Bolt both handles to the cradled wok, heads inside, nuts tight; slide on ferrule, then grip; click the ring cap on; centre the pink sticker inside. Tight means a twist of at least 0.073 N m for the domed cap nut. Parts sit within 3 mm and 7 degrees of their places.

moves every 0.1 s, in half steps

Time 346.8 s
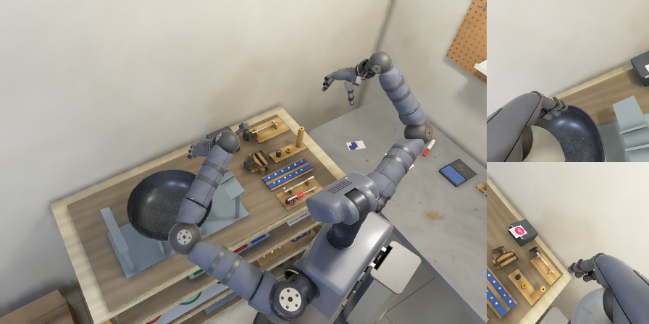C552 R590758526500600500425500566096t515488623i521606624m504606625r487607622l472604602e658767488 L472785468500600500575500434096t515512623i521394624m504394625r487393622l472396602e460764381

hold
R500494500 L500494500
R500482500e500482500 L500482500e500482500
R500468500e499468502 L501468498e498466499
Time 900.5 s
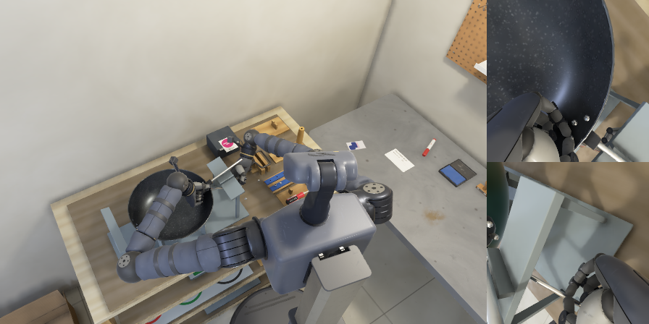C552 R498848481508522403440579513000t517541606i519556608m507545563r489543556l478542551e571799479 L469830468578548541549413509000t517464606i519446608m507456565r490458558l478459553e418795373

R500498500514510508500 L501496498442468472500t501503500i500496500
R502498501527516514500 L501496498457478478500t500504501i499496500
R504498500534520517500 L503498499465482484500t500503500
R503498499534522517500 L503498499467482485500t500500499i500496500m500501504r500502503l501502502
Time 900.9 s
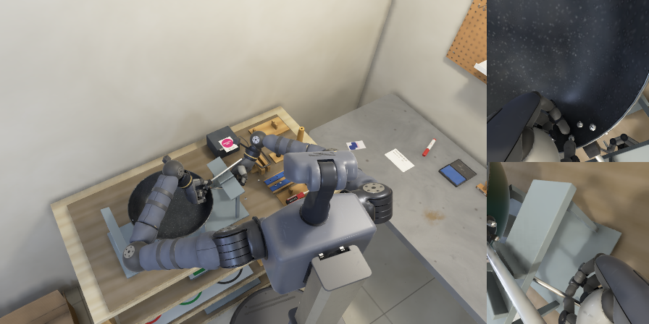C552 R497848481494541409436568535000t517541606i519556608m507545563r489543556l478542551e586801482 L469830467578549539531416544004t518468607i518442608m507456566r490458558l478459553e420798383

R503498499539526520500 L500500500463476481500i500497500m500500506r500501505l501502503
R501498498552532526500 L499500502452470476500t500499500m500500506l500501502
R502498496559534531500e598494502 L499498502448470474500m500500505r500500503l500500502
R502494495553530528500 L502496501468482483500l500500502
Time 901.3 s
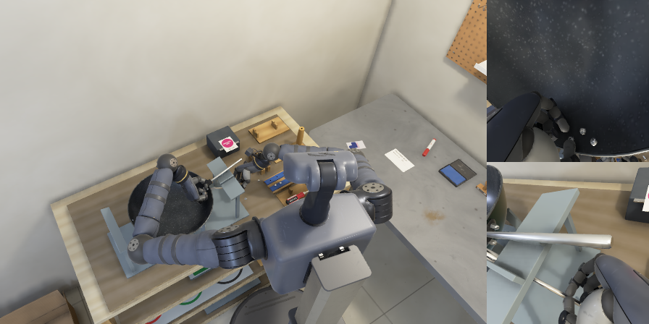C552 R497849482465568435438535570000t517541606i519556608m507545563r489543556l478542551e607802483 L469830468579548538505433574004t518467606i518439608m507457573r490459563l478460556e422800390

R502494495546528525500 L501498498r500500502
R499496493544526524500e540550461 Lr500500502l500500502
R498498495544526524500e529590430
R497498497546528525500e518620396 Lr500501501l500500502
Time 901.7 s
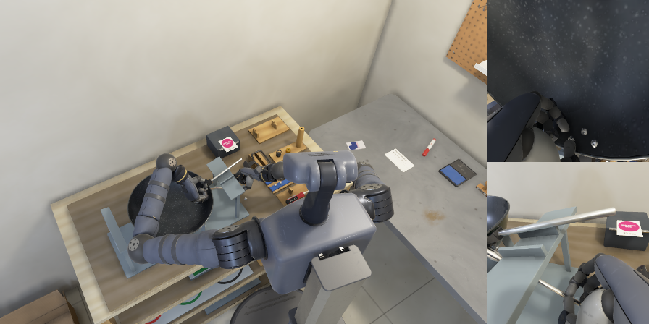C552 R496849482443576468450499587000t517541606i519556608m507545563r489543556l478542551e616812475 L469829467579548538504434575004t518467606i518439608m507457574r490459565l478461558e422800391

R500500500548530526500e505628366 Lr500501501
R500500500547530523500e494618348 L502500501
R503502499545528522500e484596350
R502504501543528522500 L502502501
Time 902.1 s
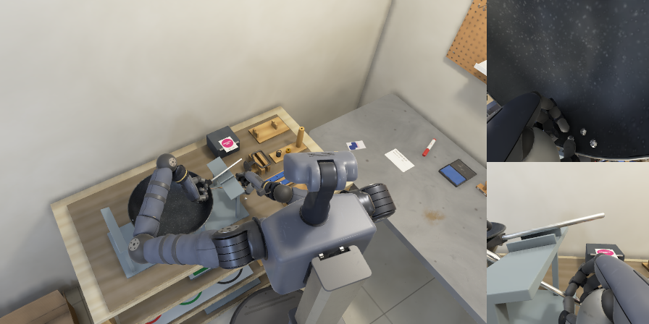C552 R495848484427568507472462588000t517541606i519556608m507545563r489543556l478542551e616836446 L469830468579548538504433575004t518467606i518439608m507457574r490460566l478461559e423801391

R502504501541526521500
R501506498529518513500
R501506498 L502500501
hold
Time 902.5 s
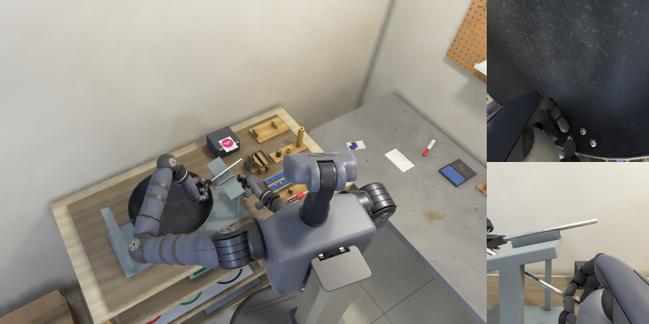C552 R495848484424560525485446583000t517541606i519556608m507545563r489543556l478542551e611844425 L469830468579548538504433574004t518467606i518439608m507457574r490460566l478461559e423801391

hold
hold
R500500500502500501500 Li500501500
hold
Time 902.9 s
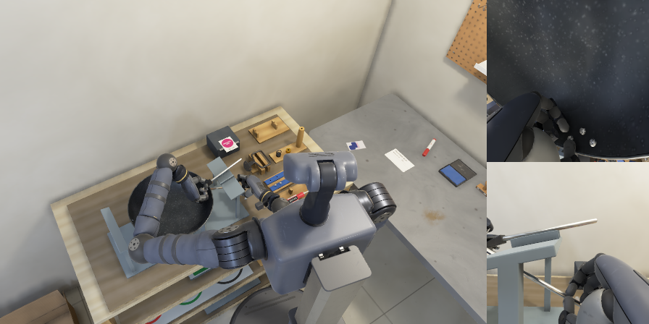C552 R495848484423559525485445582000t517541606i519556608m507545563r489543556l478542551e611844425 L469830468579548538504433575004t518467606i518439608m507457574r490460566l478461559e423801391

L502500501497500501500i499501500
L502500501497502501500
hold
Lt499500500
hold
Li499500500
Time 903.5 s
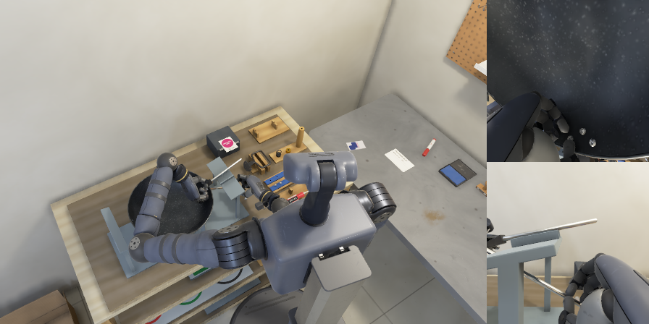C552 R495848484423559525485445582000t517541606i519556608m507545563r489543556l478542551e611844424 L470830468579549537505434575003t517466606i518440608m507457574r490460566l478461559e423801392

hold
L504500500i499499500
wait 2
L503500503t500501501
hold
L501500503
Rt505524481
Lt501501501
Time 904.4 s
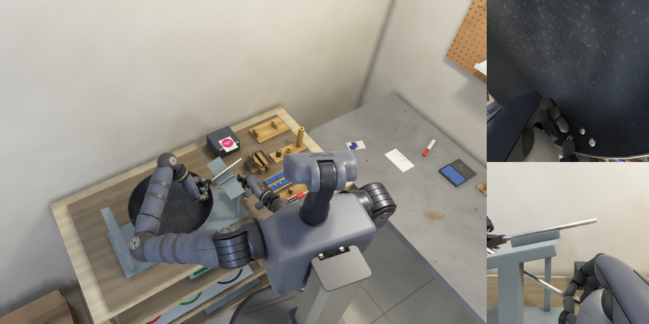C552 R495848484423559526485445582000t517541606i519556607m507545563r489543556l478542551e611844424 L470830468579549537505434575003t517466606i518439608m507457574r490460566l478461559e423801392

hold
Lt500497501i500503501
Lt500496500i500505500
hold
L504502502t501502500i501505500
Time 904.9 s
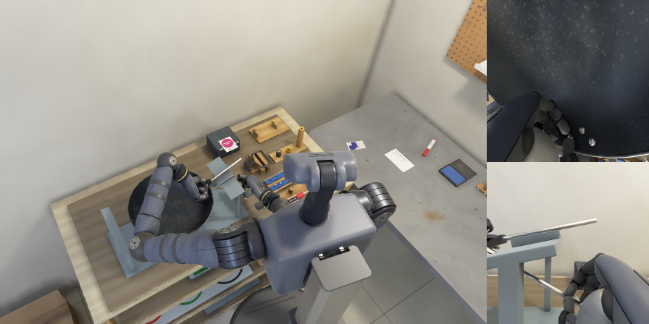C552 R495848484424559526485445582000t517541606i519556607m507545563r489543556l478542551e611844424 L469830468579549537505434575000t517464606i518443608m507457574r490460566l478461559e423801392

Li501505500
hold
Lt500499499i500500499
Lt500495498i500501498m500500498r500499498l501500498
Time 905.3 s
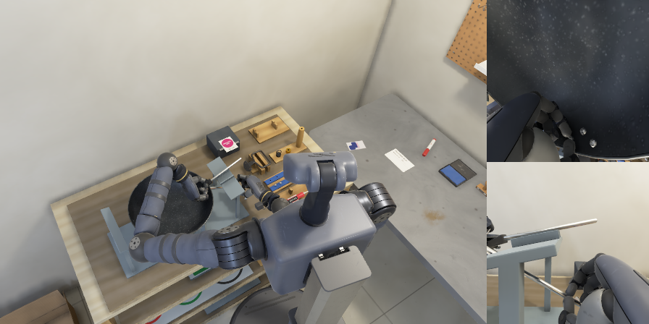C552 R495848484424559526485445582000t517541606i519556607m507545563r489543556l478542551e611844424 L469830468579549537505434575000t518466606i519447608m507457574r490460566l478461559e423801392

Li500502498m500500497r500500497
Lt501495498i501504498m500500497l501499497
Lm500500497r500500497
Lm500500497r500500497l500500498
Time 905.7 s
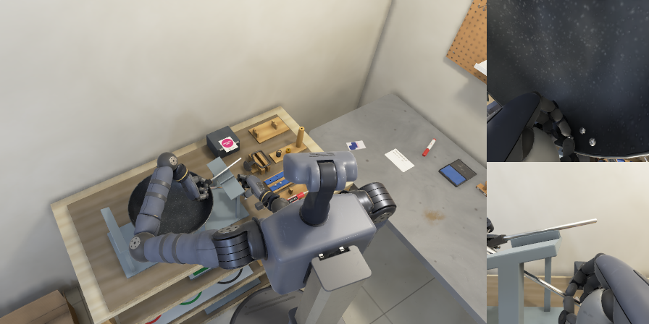C552 R495848484424559526485445582000t517541606i519556607m507545563r489543556l478542551e611844424 L470830468579549537505434575000t518465606i519446607m507457570r491460562l479460556e423801392

Li500504498m500500497l500500498
Lm500500497r499500497l500500498
hold
R502498501496498498500 L502500501502502501500m500500497r500499497l500499498
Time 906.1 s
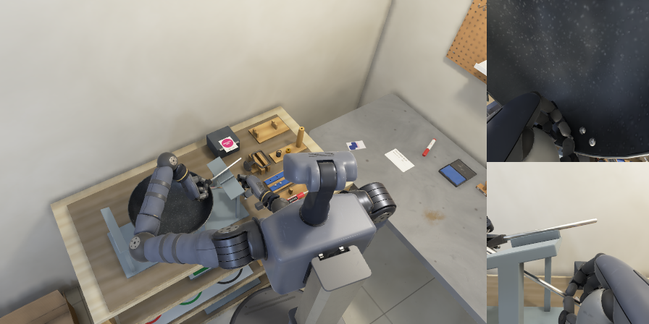C552 R495848484424559525485446583000t517541606i519556607m507545563r489543556l478542551e611844424 L470830468579549537506434575000t518465606i519446607m507457566r490460559l479460554e423801392

R501498503482490492500e523478576 L502500501512508508500
R499498502466480483500 L502502501525514513500
R501500503457474478500 L502502501530518516500t500495498m500499498r500499498l500499498
R501500503453470477500 L502502501534520517500
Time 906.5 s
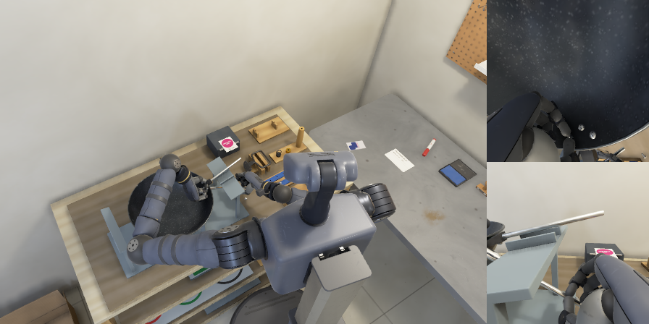C552 R495849484430571498467471590000t517541606i519556607m507545563r489543556l478542551e615836445 L469830468578550538520423561000t518465606i519446608m507456564r490459557l478458552e422800390

R501500503452470474500 L502502501536520518500
R501500503451468473500 L502502501536522516500m500499499r499498499
R501500503448468474500e485408605 L502502501536522518500
R502498505448470474500 L502502501537522519500
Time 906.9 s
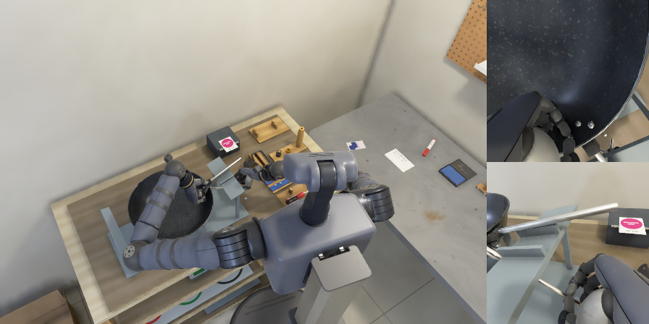C552 R496849482450575456445512583000t518541606i519556607m507545563r489543556l478542551e615819470 L469830468577550539539414533000t518465606i519446607m507455562r490457556l478458551e420799384

R501498507451470473500 L502502501536522518500
R500500504449468473500 L502502501537522519500e490484463
R498500505442466472500 L502502501543524522500
R497500503439464470500 L502502501543526522500
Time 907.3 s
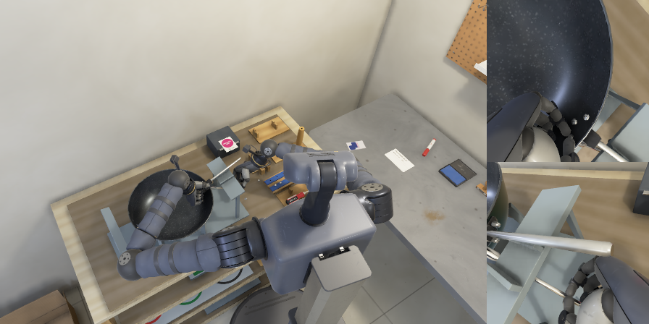C552 R497849482479557420435553555000t517541606i519556607m507545563r489543556l478542551e602808480 L469831468576550540555417499000t518465606i519446607m507455562r490457556l478458551e418795375

R497498501447468476500 L502500501536522518500
R498498499460476482500 L502500501529518513500
R498500499466480483500 L502500501527516512500
R500500500466480483500 L504500502526514512500
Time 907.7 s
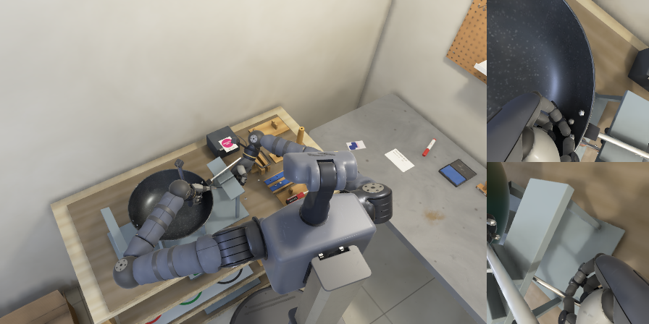C552 R497848481502530405438575522000t517541606i519556607m507545563r489543556l478542551e582804480 L469831468577550541562426473000t518464606i519445607m507455562r490457556l478458551e417793368

R500500500475484487500 L503498503520510509500
R498500499487492494500
hold
R503500499 L504500500500500500500
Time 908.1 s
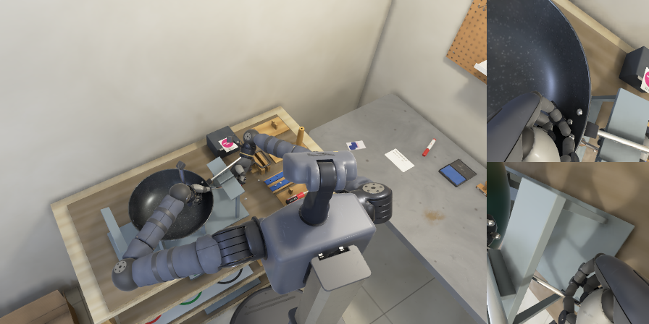C552 R497847481509521403440579512000t517541606i519556607m507545563r489543556l478542551e570800478 L469831469576549541563430467000t518464606i519445608m507455562r490457556l478458551e417792366

L503500499
hold
L502500501
L502500501485492493500t500498499i501502499
R502500501 L500498500461476480500t501500500i500501500
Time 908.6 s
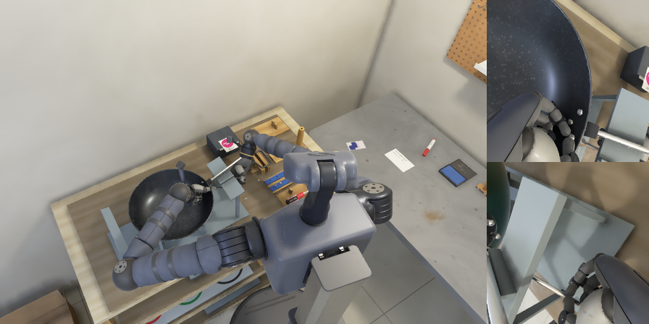C552 R497847481509522403440579512000t517541606i519556607m507545563r489543556l478542551e570800478 L469831468577549541562428471000t518464606i519445608m507455562r490457556l478458551e417792367

L500498500441464471500t500502500i500498500
L500498500432460465500t500503500i499497500
R501500503509506504500 L501498498438464468500t500503500i499495500m500500501
R500500500522514510500 L501496498452474476500t500501500m500501505r500501502l500501501
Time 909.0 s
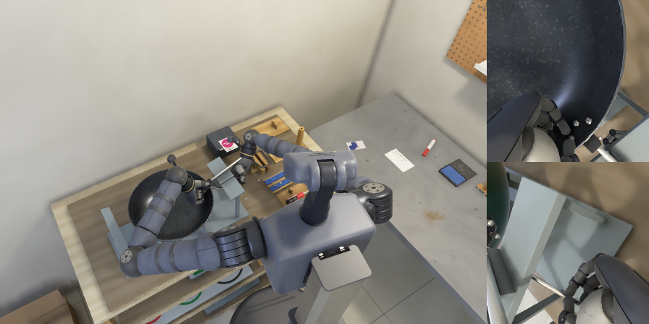C552 R497848481507524403440578515000t517541606i519556607m507545563r489543556l478542551e573801479 L469830468577549540544413523003t518467606i518442608m507455563r490457556l478458551e419797379

R503498499530518516500 L503496499462480483500i500497500m500501506r500502506l501502505
R503496499534520517500e593514513 L504498500467482485500m500500506r500502504l500502504
R503498499536522518500 L500500500466480483500i500499500m499500506r500501507l501502506
R501498498545528522500 L498500499457474478500m499501505r500501505
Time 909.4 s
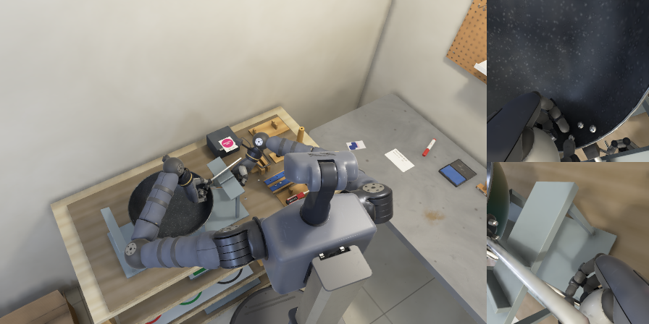C552 R497848482489547413435563542000t518541605i519556607m507545563r489543556l478542551e592805482 L469830468578550538527418551004t518467606i518439608m507456570r490459561l478461556e421799386

R501498498558534528500 L500498500446468474500m500500502r500501505l501500504e508500536
R503496497557534530500e592506491 L502496501457476478500m500500502r500500502l500500502
R503494493550530529500 L502498501480490491500r500500501
R501496494548528526500 L501500498496498498500
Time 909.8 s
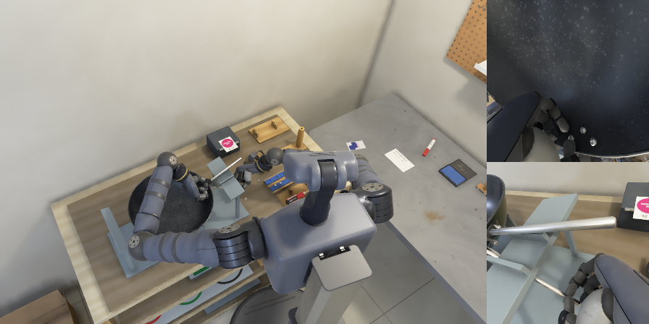C552 R497849483459572444441526576000t518541605i519556607m507545563r489543556l478542551e612807479 L469829468579550537506435575004t518467606i518439608m506456573r490460566l478461560e422799392

R498498495546528525500e534566445
R497496497548528526500e521600409 L498500499
R499498497548530526500e509614377 L500500500500500500500
R503500499548530524500
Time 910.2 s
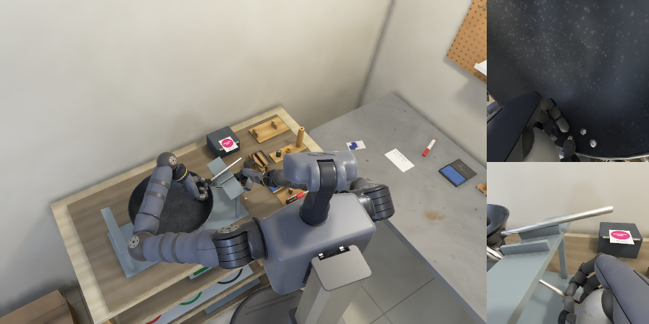C552 R496849483437575481457486589000t518541605i519556607m507545563r489543556l478542551e617826462 L469829468579549537506434575004t518467606i518439608m506456574r490460566l478461560e422799392

R503502499547528523500 L503502499e496492498
R500502500543526522500 Le494490499
R498502499541526521500 L502500501
R501504498532520517500 L502500501t500500501
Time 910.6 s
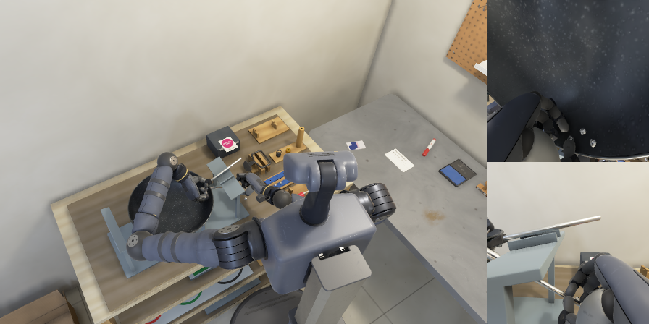C552 R495848484425564517479452585000t518541606i519556607m507545563r489543556l478542551e614841435 L470830468579549537506435575004t518467606i518439608m506456574r490460566l478461560e421798392

R501504498516510507500
R499504502505504502500 Lt499500501
R501502503
hold
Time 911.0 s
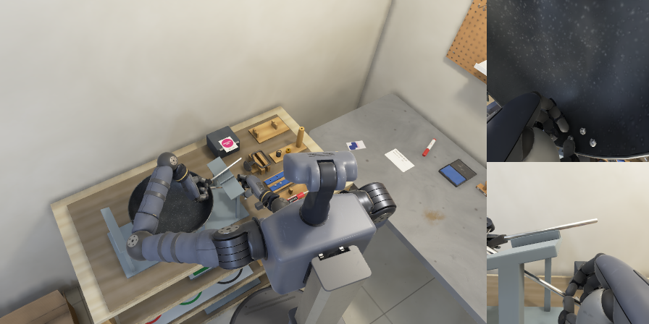C552 R495848484424559525485445582000t518541605i519556607m507545563r489543556l478542551e612843427 L469830468579549537506434575003t517466606i518439608m506456574r490460566l478461560e421798392

hold
hold
L502500501503498499500
L502500501503496497500
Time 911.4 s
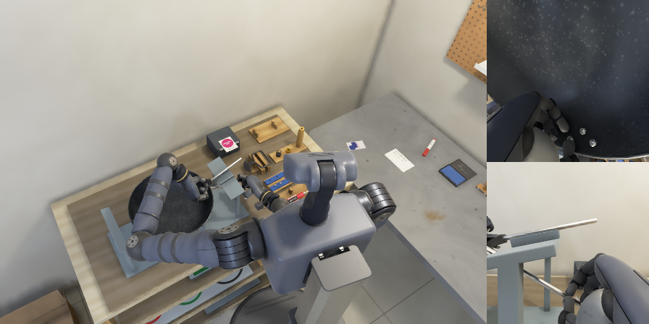C552 R495848484424559526485445582000t518541605i519556607m507545563r489543556l478542551e612843427 L469830468579548539504433575003t517466606i518439608m506456574r490460566l478461560e421798392

hold
Lt501501500
hold
hold
Lt500501501
hold
L504500502
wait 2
L503500503i499501501
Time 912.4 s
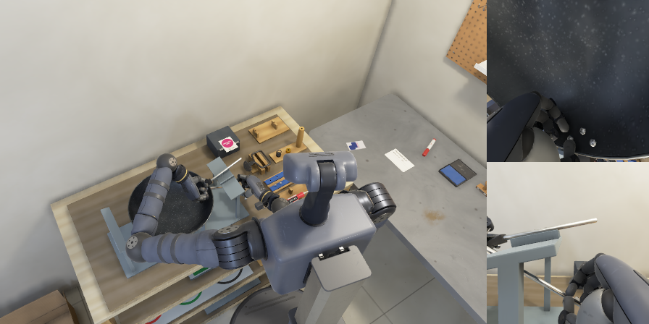C552 R495848484424559526485445582000t518541605i519556607m507545563r489543556l478542551e612843427 L470830468579548539503433574004t518466606i518439608m506456574r490460566l478461560e421798391

L502500505
hold
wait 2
Lt500496500i501506500
hold
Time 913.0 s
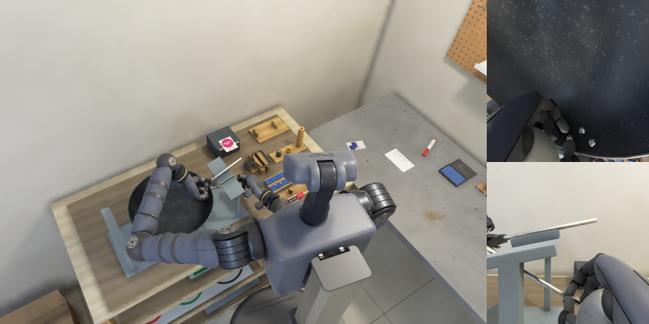C552 R495848484424559526485445582000t518541605i519556607m507545563r489543556l478542551e612843427 L469830469579548539503433574003t518466607i518441608m506456574r490460566l478461560e421798391

hold
Lt500500499i500505500
Lt500501499i500502499
Lt501498498i501503498m500500498r500500498l501499498
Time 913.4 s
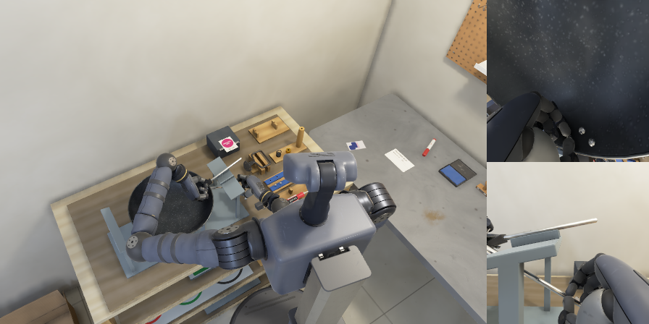C552 R495848484424559526485445582000t518541605i519556607m507545563r489543556l478542551e612843427 L469830469579548539503433574000t517465606i519446608m506456574r490460566l478461560e421798391

Lm500500497r500500497
Lt500496499i500503499m500500497l501500497
Lm500500497r500500497l500500498
Lm500500497r500500497l500500498
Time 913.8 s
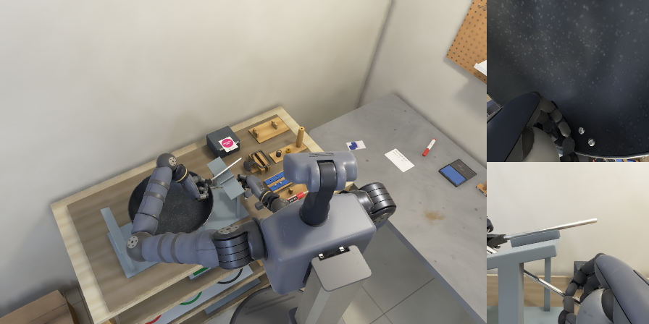C552 R495848484424559526485445582000t518541605i519556607m507545563r489543556l478542551e612843427 L469830469579548539503433574000t517464606i519446607m506456570r490460563l479461557e421798391

Li501504499m500500497r500500497l500500498
hold
Lm500500497r500499498l500499498
R499498502491494496500e512486541 L504502502507506503500
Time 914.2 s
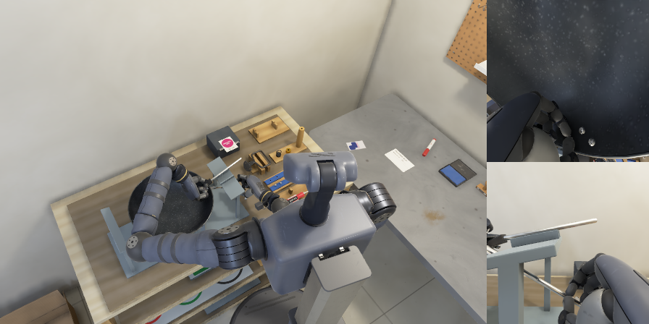C552 R495848484424559526485445582000t518541605i519556607m507545563r489543556l478542551e612843427 L469830469579548539503433574000t517464606i519446608m506456567r490460560l479460554e421798391

R499498502473484488500 L504502502519512511500
R500498504461476480500 L503502503528518515500
R501500503455472478500 L501502503532520517500
R501498503453470477500e512420635 L502502501535520516500
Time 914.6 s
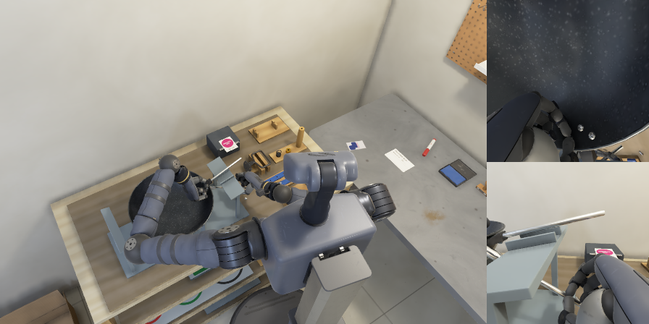C552 R495849484430571498467470590000t518541606i519556607m507545563r489543556l478542551e616834450 L469830469578548539518422560000t517464606i519446608m506456565r490459559l478459553e420797388

R501500503451468473500 L502502501536522516500
R501500503449468473500 L502502501537522519500
R502498505448470474500e474428576 L502500501537522519500
R502498505450470475500e461454548 L502500501537522519500
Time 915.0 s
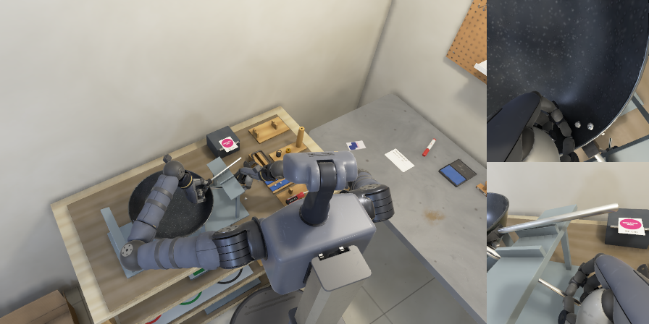C552 R496849482450575457446512583000t518541605i519556607m507545563r489543556l478542551e614816472 L469830469578548540537413533000t518464606i519446608m506456565r490459559l478459553e419796382

R498498504450470475500 L502502501537522519500
R498500504444468473500 L502502501539524520500
R498502504439464470500 L502502501543526522500
R497500501442466472500 L502500501541524521500
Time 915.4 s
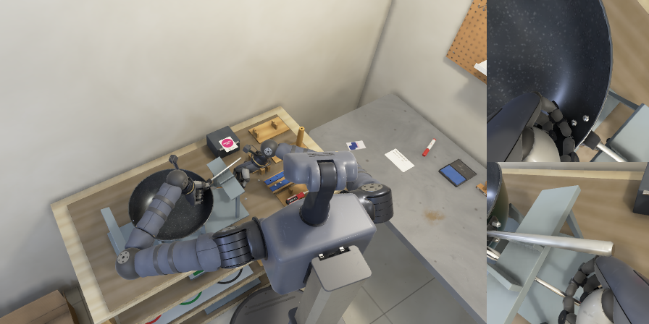C552 R497849482479556420435553555000t518541605i519556607m507545563r489543556l478542551e599809479 L469830469578548540553415499000t518464606i519446608m506456565r490459559l478459553e417793374

R498496499454472479500 L504500502535520516500
R498498499464478484500 L504500502527516512500
R498500499466480483500 L504500502525516513500
R498500499470480484500 L504500502523514513500
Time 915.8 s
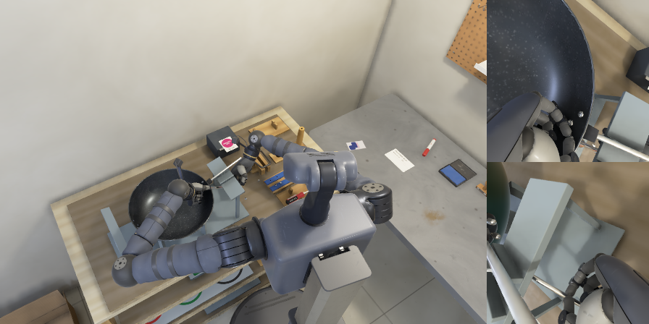C552 R498848481502530405438575522000t518541605i519556607m507545563r489543556l478542551e579804479 L469830469578548540561425473000t518464606i519446608m506456565r490459559l478459553e417791368

R498500499481488489500 L502502501515508507500
hold
L504500500
hold
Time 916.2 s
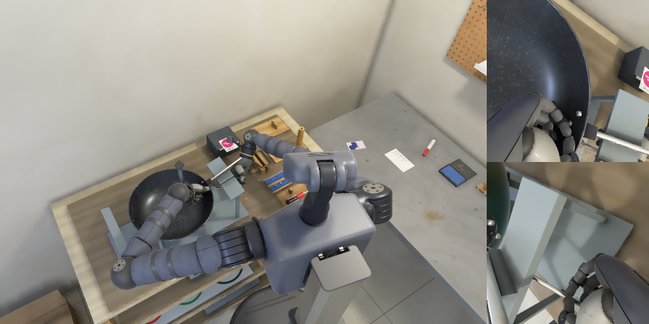C552 R498847481509522403440579512000t518541605i519556607m507545563r489543556l478542551e571801478 L469830469577548541562429466000t518464607i519446608m506456565r490459559l478459553e416790366

hold
hold
L502500501473486486500t500499499i500502499
L503500499447470472500t500500499i500499500e504518550
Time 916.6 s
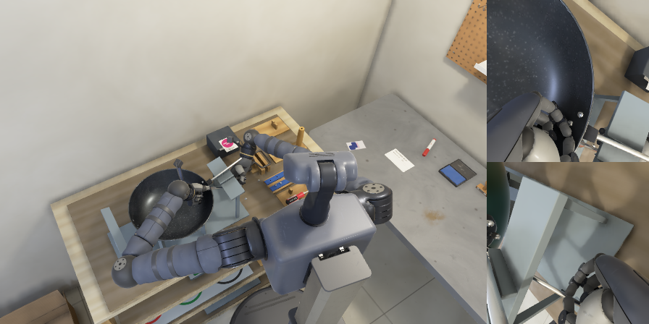C552 R498847481509522403440579513000t518541605i519556607m507545563r489543556l478542551e571801478 L469830469578548541559421480000t517464607i519447608m506456565r490459559l478459553e417791368

L502498501434462466500t500502500i500498500
R502500501502502501500 L503498499432460467500t501503500i500497500
R502500501514508508500 L503498499442468472500t501504501i500496500
R502498501527516514500 L503498499457476478500t500502500i499496500
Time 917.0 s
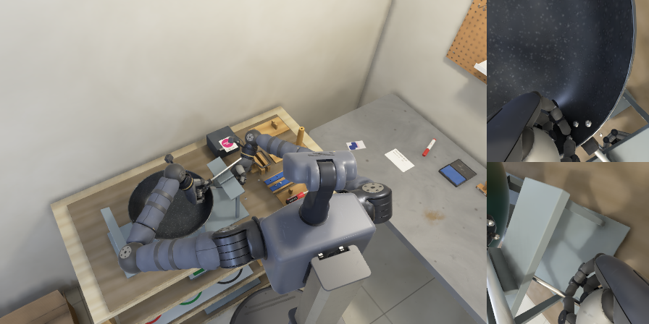C552 R497848481504529404438576521000t518541605i519556607m507545563r489543556l478542551e575803479 L469830469578548540538413530003t518468607i519443608m506456565r490459559l478459553e418795380

R503496499532520517500 L503498499466480483500
R503496499534522517500 L503498499468482483500t500499500i500497500m500500501r500500501l500500501
R503498499539526520500 L500498500461478480500i500498500
R503500499552532526500 L500498500450470475500
